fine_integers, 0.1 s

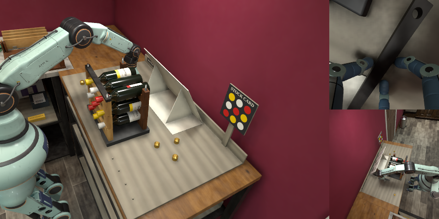R 607 200 27, 0 0 -100, 4 100 0, 43, tips 0 -29 147, 25 14 147, -27 16 146. Base. Camera 121 -854 868, 44 62 -65, 86 -50 11
60730,19962,2714,-588,-31371,22,4304,0,-2890,14657,2463,1420,14678,-2702,1565,14642,0,0,0

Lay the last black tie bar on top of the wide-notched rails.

60719,19961,2758,-589,-31378,19,3377,0,-2390,14657,1963,1120,14678,-2302,1365,14642,0,-16,0
